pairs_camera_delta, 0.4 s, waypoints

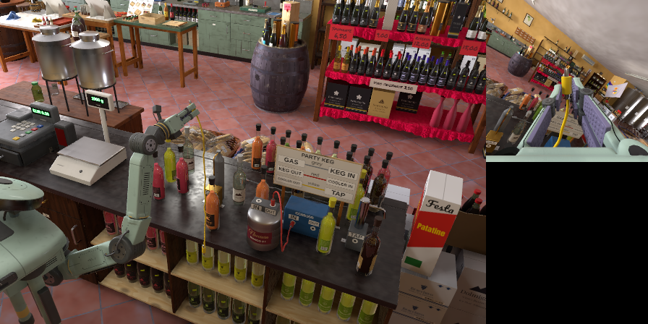R -191 -186 1403, 54 -52 66, 69 -18 -70, 16. Base. Camera 1306, 3 -84 -54

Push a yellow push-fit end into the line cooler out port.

position x=+0 y=+0 z=-1 rotation rx=+0.1 ry=+0.1 rz=+0.0 grip=-16 | base forward=+9 left=-73 turn_left=-2.5
